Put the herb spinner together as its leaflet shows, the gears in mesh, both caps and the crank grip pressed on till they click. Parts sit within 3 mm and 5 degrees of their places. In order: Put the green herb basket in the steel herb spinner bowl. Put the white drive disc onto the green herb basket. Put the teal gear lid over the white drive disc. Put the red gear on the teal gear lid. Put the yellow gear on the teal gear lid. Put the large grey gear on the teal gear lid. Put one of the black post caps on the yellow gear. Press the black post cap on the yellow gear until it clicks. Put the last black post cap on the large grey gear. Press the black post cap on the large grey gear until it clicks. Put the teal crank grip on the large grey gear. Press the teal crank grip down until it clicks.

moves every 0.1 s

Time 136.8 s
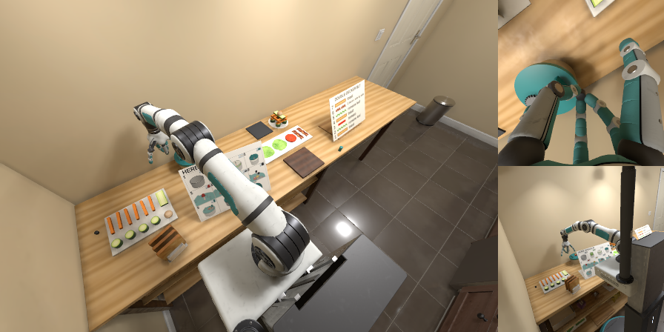C552 R391676414496600504440495580011t500486646i589471645m508511646r492511646l410471645e465590343

hold
hold
hold
hold
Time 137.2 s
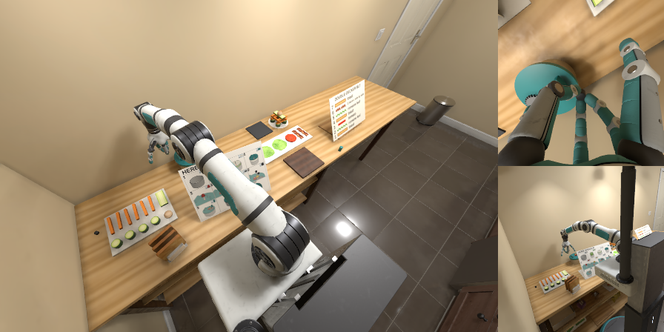C552 R391676414496600504440495580011t500486646i589471645m508511646r492511646l410471645e465590342

R506499503500503500500
R511499509500508500500
R518499517500514501500
R525500524501519501500
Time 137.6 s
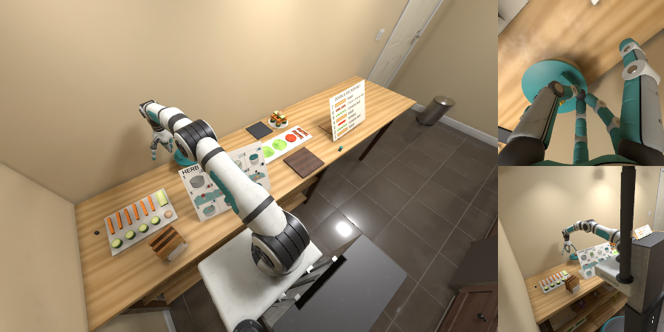C552 R395676418497600504450495587011t500486646i589471645m508511646r492511646l410471645e467590344

R531501530501524501500
R533503532500526501500
R530507529500523501500
R524511522501519500500
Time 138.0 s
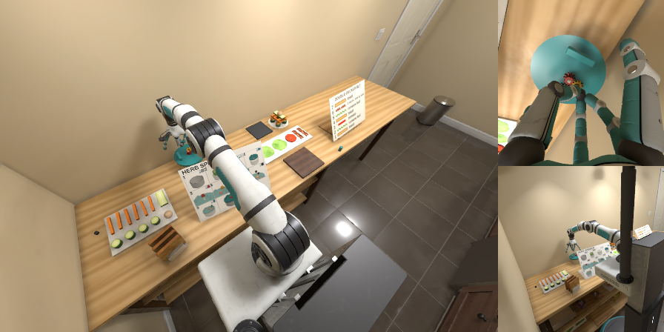C552 R409679433497600506488494599011t500486646i589471645m508511646r492511646l410471645e472593350

R516514514501512500500
R509516507501506500500
R504513502
R502509500
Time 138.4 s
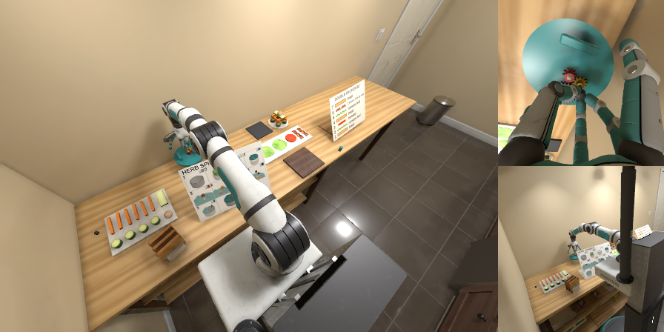C552 R412686436498600507497493600011t500486646i589471645m508511646r492511646l410471645e473597352

R501505499
R501502499
hold
hold
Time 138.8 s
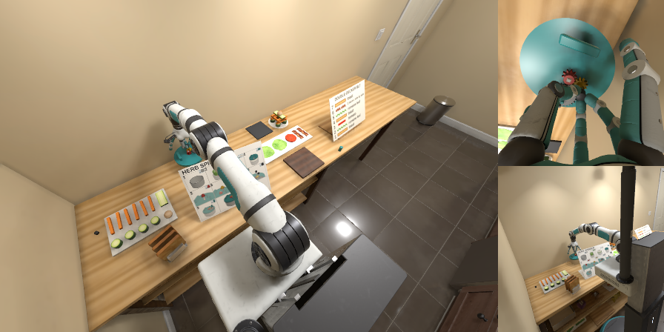C552 R412687436498600507497493600011t500486646i589471645m508511646r492511646l410471645e473598353

Rt500512492r506491494l501500500
hold
hold
hold
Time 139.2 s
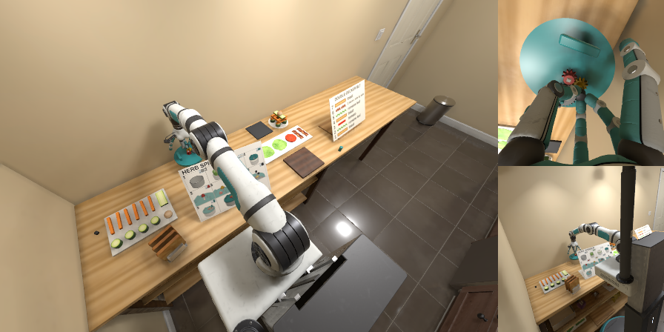C552 R412687436498600507497493600011t500487645i589471645m508511646r492511647l411471645e473598353

hold
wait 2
R502500500498500499500
R503501501497500499500
R503504501
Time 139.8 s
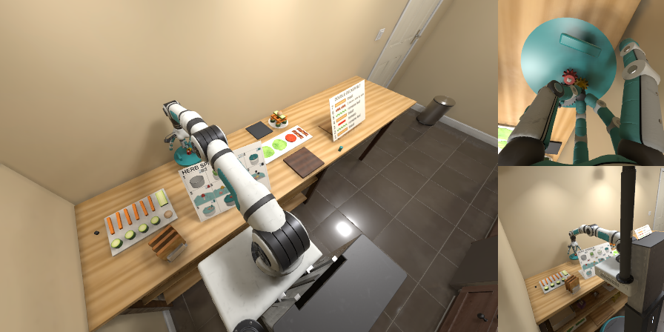C552 R412688436499600504497496600011t500487645i589471645m508511646r492511647l411471645e473602353

R502504500
R502504498
R502503499
hold
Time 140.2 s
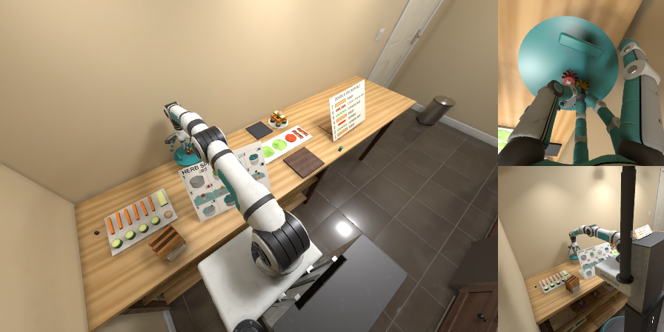C552 R412690436499600504497496600011t500487645i589471645m508511646r492511647l411471645e473604354

hold
R502499499
hold
hold
Rt500509496m495493496r505493496
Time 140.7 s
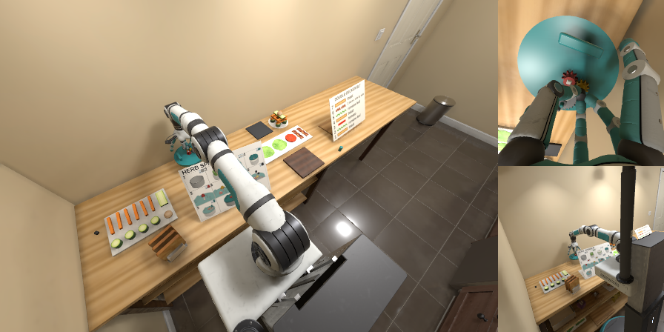C552 R412690436499600504497496600011t500487645i589471645m508511646r492511647l411471645e473604354

Rt500503499m498498499r502498499
Rt500500499m500501500r500501500
Rt500500499
Rt500499499m500501499r499500499
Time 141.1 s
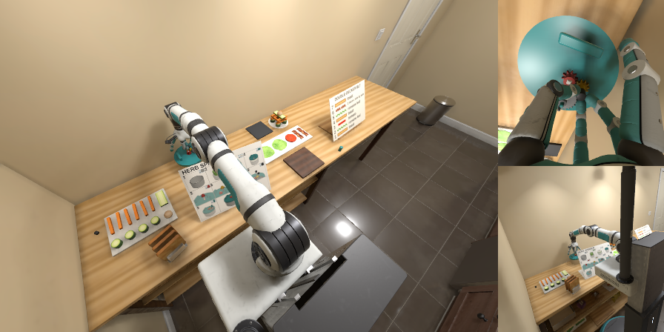C552 R412690436499600504497496600015t500485646i589471645m509513647r491513647l411471645e473604354

Rm501501499r499500499
Rt500497500m502502500r498502500
R501498499t500496500m502503500r498503500
R501492499499500501500t500497500i504499498m502503500r498503500l496499498
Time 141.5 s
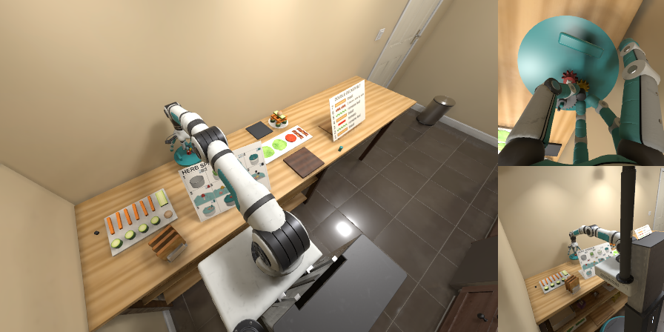C552 R412690436499600504497496600020t500482645i589471645m510515646r490514647l411471645e473604354

R501487499498500502500t500500501i523492484m499499500r501498500l476492484
R502488500t500503501m498497500r503496500
R502493499
Rt500504500m497496500r503496500
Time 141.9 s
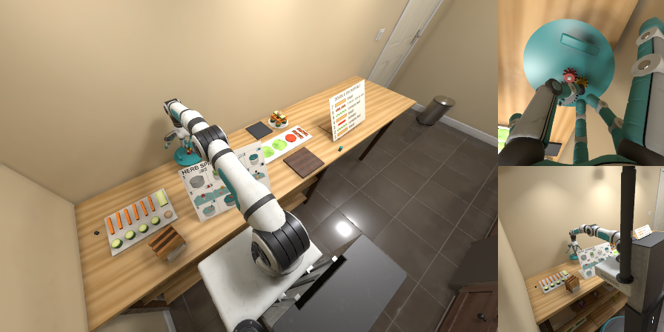C552 R412686436498600503497497600016t500483646i610464631m509513646r491512647l389464631e473602354

Rt500504500m498496500r503496500
R501499499t500504500m497496500r503496500
Rt500504500m497496500r504495500
Rt500504500m497496500r504495501
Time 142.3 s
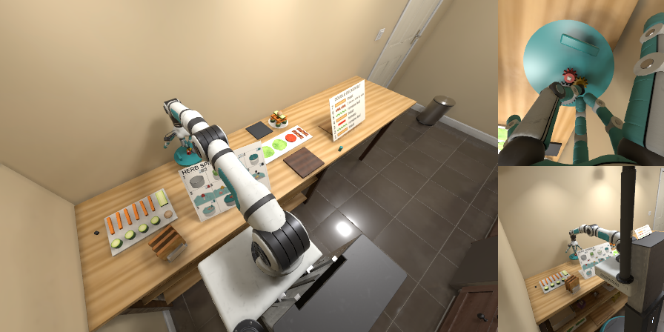C552 R412686436498600503497497600007t500488646i612463630m507509647r493508648l387463629e473603354

Rt500505500m496496499r505495501
R502501499t500505500m495494501
R502504499t500505500m495495501
R502506499t500504498m494495497r506494497
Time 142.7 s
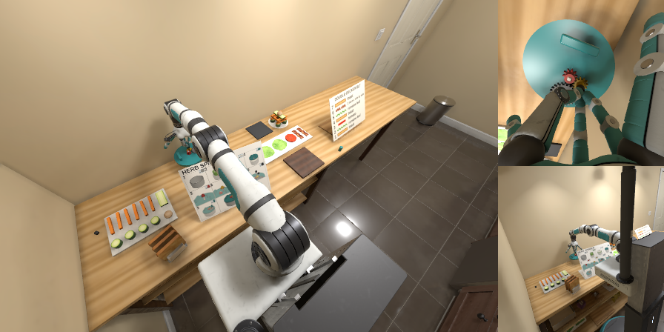C552 R412687436498600503497497600000t500493647i612463629m507506650r494505650l387463629e473603354

R502506499t500513492i496501503m489489490r512487492l502501502
R502508499t500508495i494502505m492493494r508492495l506502505
R501509499i494502505m492493495r509492495l506502505
R501509498t500518488i494502505m485485488r515483488l506502505
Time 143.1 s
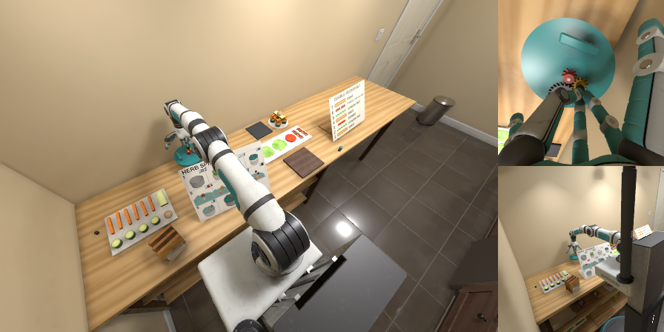C552 R411687437497600503497497600000t500494647i607465634m507504649r495503650l392465633e473604355

R502508498t500527478i494502505m480477479r521475479l506502505
R502504498t500528477i494502504m479477478r521475478l506502505
R502498498i494502504r521474477l506502504
R502493498t500527478i494502504l505502504
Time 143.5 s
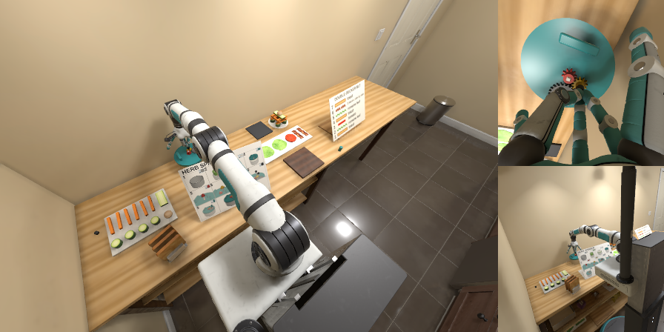C552 R412687436498600503497497600000t500495646i600467639m506503649r495502650l399467639e473604354

R502489498t500526479i493502504m480479479r521475478l504502503
R502490499i493502504m480478478l504501502
Ri494502503l501500500
Ri495502503l501500500
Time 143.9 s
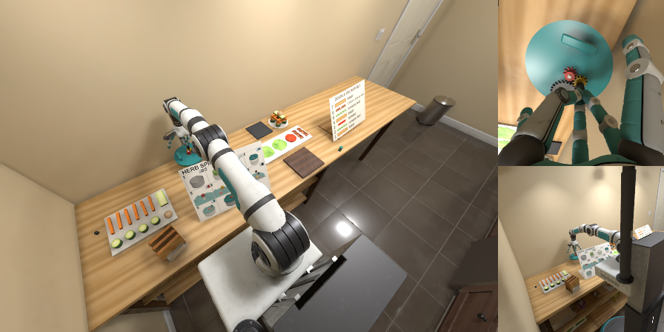C552 R412684436497600503497497600000t500495646i592470643m506502649r495502650l404469642e473602354

Rl503501502
R502497499i498501501m480479479r521476479
R502489499t500516486i505498497m487488487r515485486l498500499
R501481499t500498496i513496492m499504497r502502495l490497493
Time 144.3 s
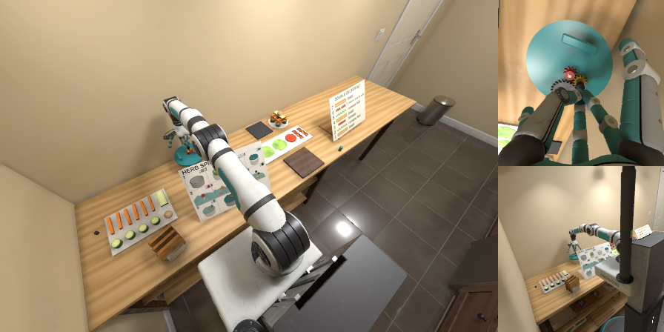C552 R412682436498600503497497600000t500495645i590471645m507503648r495503650l405469643e474601354

R501476499t500483501i517495489m506515500r493515498l483495487
R502477499t500482502i516495489m508517502r492516500l486495489
R502487498t500487503i512496490m505512500r491516502l490497492
R502496499r496507500
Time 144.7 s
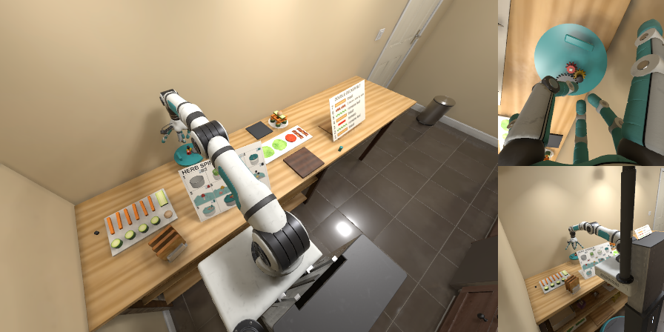C552 R412674436497600503497497600027t500478646i609465632m513517648r488517648l389464631e474597353

hold
Rr500499498
Ri501500500
Rt500501500i500500501m500499500
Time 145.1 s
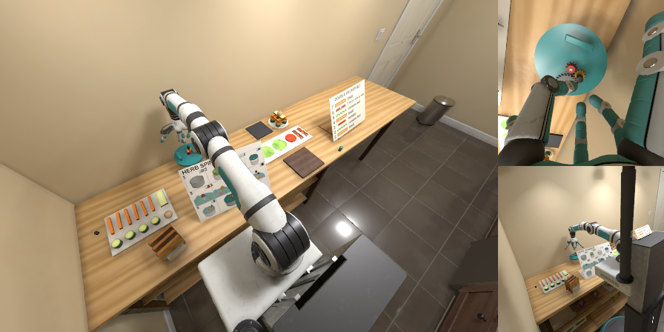C552 R412674436498600503497497600029t500477646i613463628m513518647r487518647l387464629e474598353

Ri500500501
B499505500
B498513500
R500498497i501500499 B496522500
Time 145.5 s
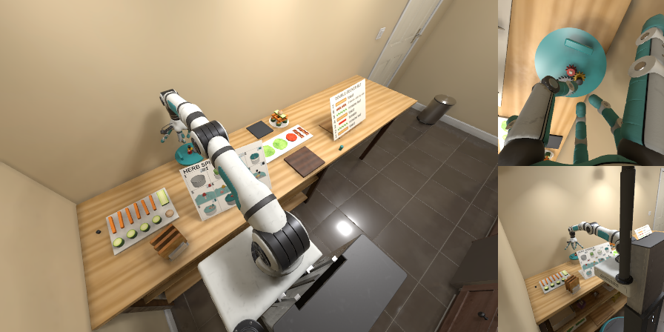C552 R411674436497600502497498600028t500478646i611464631m513518647r487518646l387464629e474598353

B494531500
Ri502499498 B492539500
B491545500
B490550499
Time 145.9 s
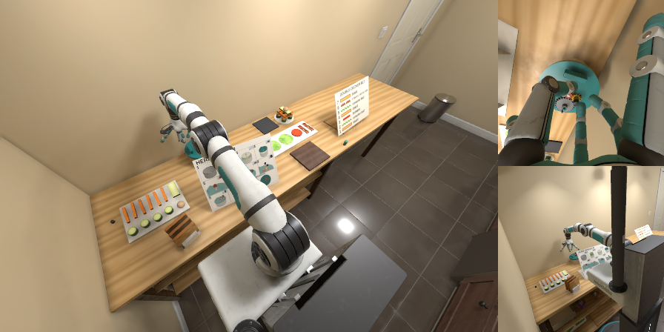C552 R412674436497600502497497600028t500478646i613463629m513518647r487518646l387464629e476597355

B490554499
B489557500
B489558500
B489558500
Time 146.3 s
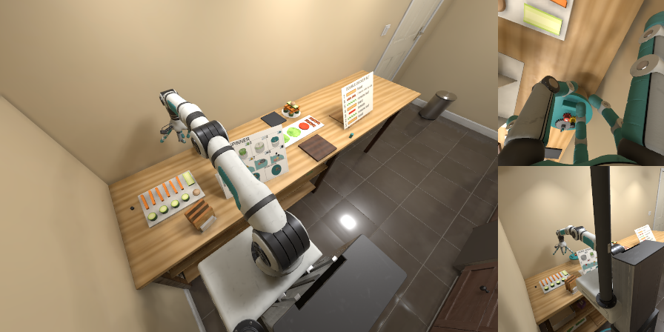C552 R412674436498600503497497600028t500478646i613463629m513518647r487518646l387464629e474597353

B489556500
B490552500
B491547500
B492541500
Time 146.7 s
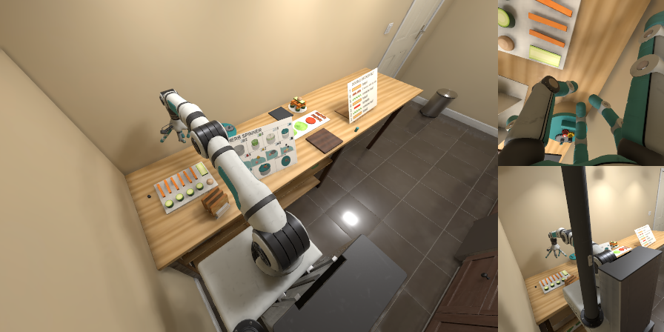C552 R412674436498600503497497600028t500478646i613463629m513518647r487518646l387464629e476597355

B494535500
B495527500
B497517500
B499508500
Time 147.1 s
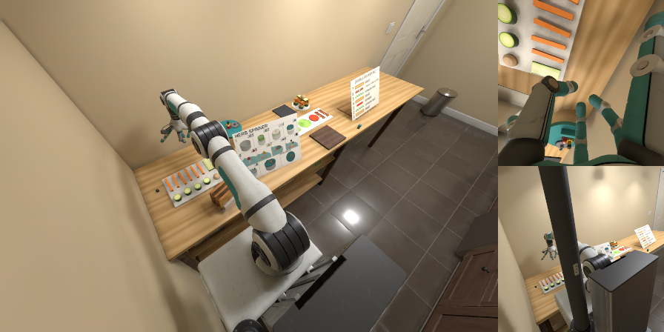C552 R412674437498600503497497600028t500478646i613463629m513518647r487518646l387464629e475597354

hold
hold
hold
hold
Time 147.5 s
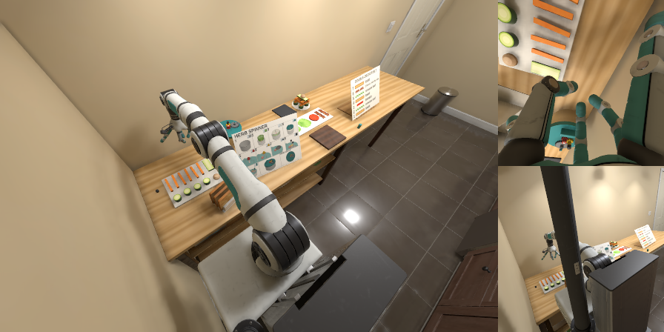C552 R412674436498600502497497600028t500478646i613463629m513518647r487518646l387464629e474597353

R498502493500503500500
R495506488500506500500
R488511479499510500500
R482516470499515501500
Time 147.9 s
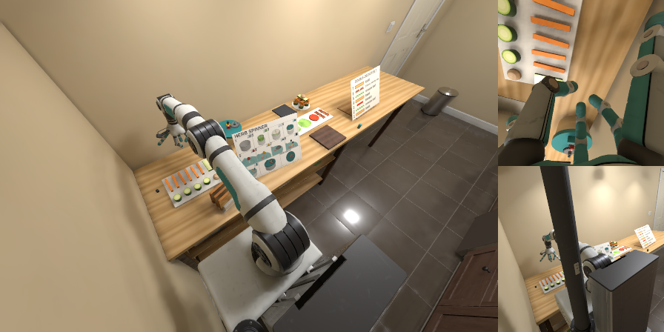C552 R407678429498600502509498600028t500478646i613463629m513518647r487518646l387464629e472595351

R476520462499519501500
R474523458498521501500
R473525456498522501500
R473525456498523501500
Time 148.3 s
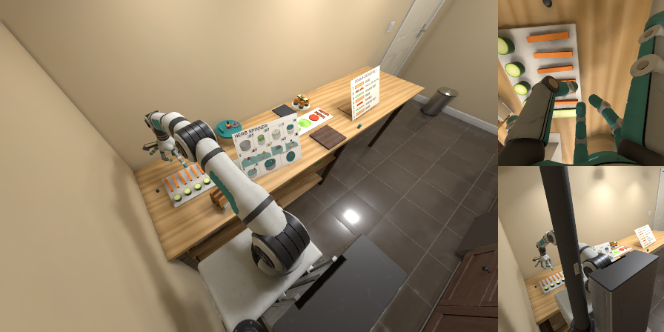C552 R397688413497600501537500593028t500478646i613463629m513518647r487518646l387464629e466591344

R472524456498523501500
R472524456498522501500
R472525456498522501500
R473524457498522501500
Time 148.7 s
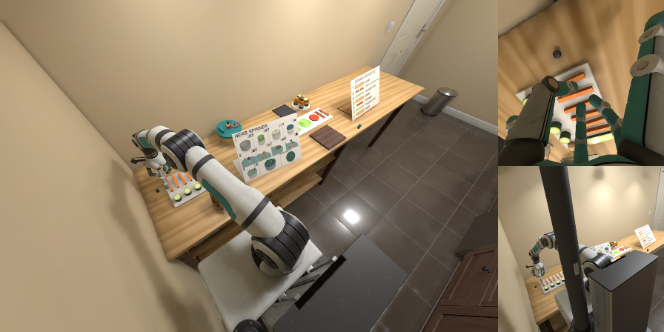C552 R384699394497600499567503575028t500478646i613463629m513518647r487518646l387464629e459593337

R476521461498520501500
R480518466498517501500
R486512476499512501500
R492507486499507500500
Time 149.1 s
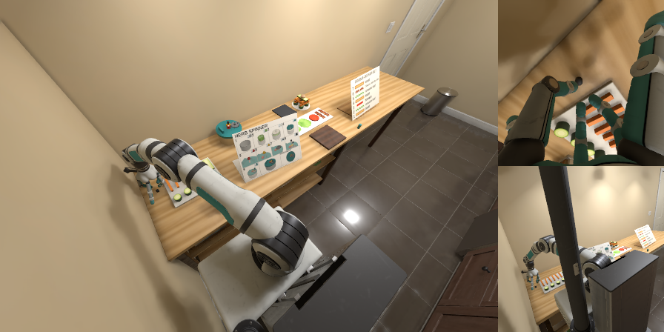C552 R374708378496600498584505554028t500478646i613463629m513518647r487518646l387464629e453597331

R498503494500503500500
hold
R501497499
hold
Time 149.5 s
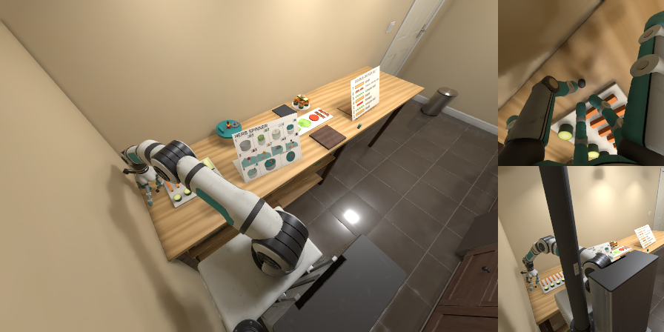C552 R373709377496600498585505553028t500478646i613463629m513518647r487518646l387464629e453598330

hold
hold
R502499500
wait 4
R501511501499500501500
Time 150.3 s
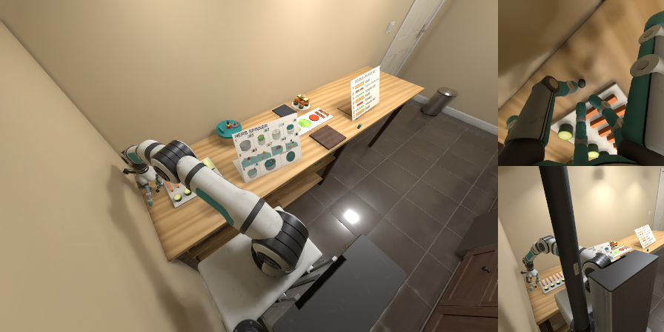C552 R373709377495600498585505553028t500478646i613463629m513518647r487518646l387464629e453598330

R500522501
R501524501
R501517500t500501500m499498500r501499500
R502510500t500504500m497496500r503496500
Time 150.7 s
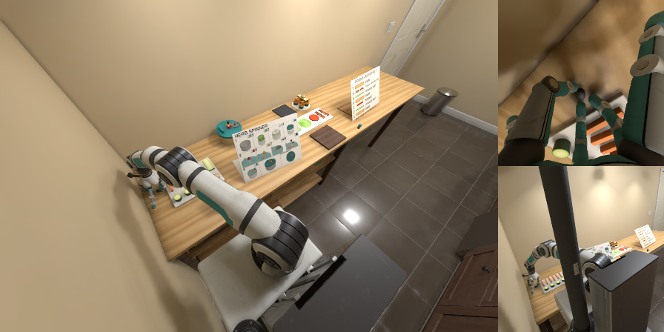C552 R373719378495600497585506553027t500479646i613463629m512517647r487517646l387464629e452605332

R502504500t500504500m497496500
Rt500504500m497496500r503496500
R501501499t500504500m497496500r503496500
Rt500504500m497496500r503496500
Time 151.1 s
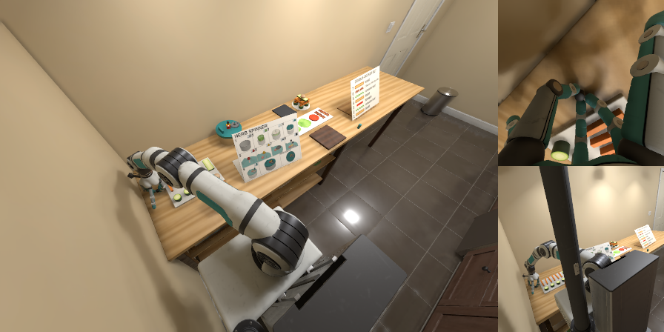C552 R373719378495600497585506553015t500484647i613463629m508512647r491513647l387464629e451606332

Rt500505500m497496500r503496500
Rt500499500r499500500
Rt500505497i499501501m498496497r503496497l501500501
Rt500510494i496501504m495493495r505493495l504501504
Rt500514492i493502506m494492494r507490494l507502506
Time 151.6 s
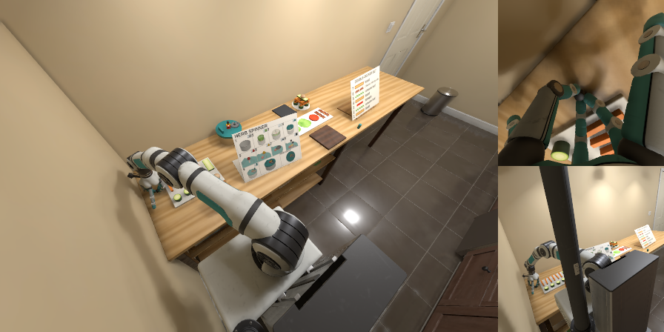C552 R373719378495600497585506553012t500485647i612464630m507510646r492511646l388464630e451607332

Rm494492494l507502506
Ri494502505l506502505
R502499499i494502505l506502505
R502496499i494502505l506502505
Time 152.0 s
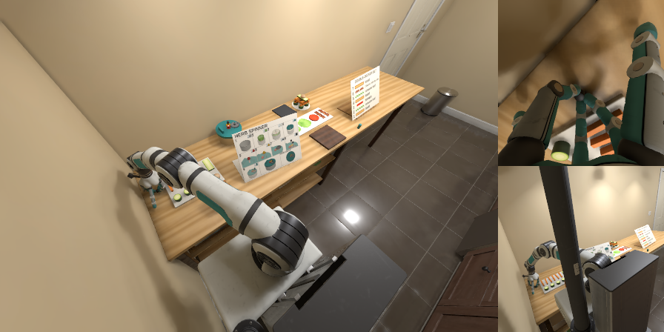C552 R373719378495600497585506553011t500485646i604466637m507510646r492511646l396466637e451606332

R503491499i494502504
R504482501i497501502r506490494
R507473504
R513466508i497501502
